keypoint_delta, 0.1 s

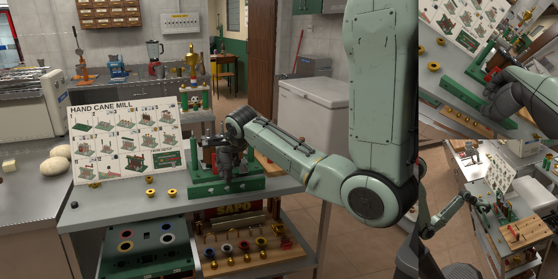R 34 473 803, 0 100 0, -17 0 99, 23, tips 19 35 149, 31 77 150, 8 77 150, -13 48 80. Camera 515, -2 39 92, 100 5 0

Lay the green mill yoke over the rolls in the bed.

R500505500501500496499500505t500500500i500500500m500500500r500500500
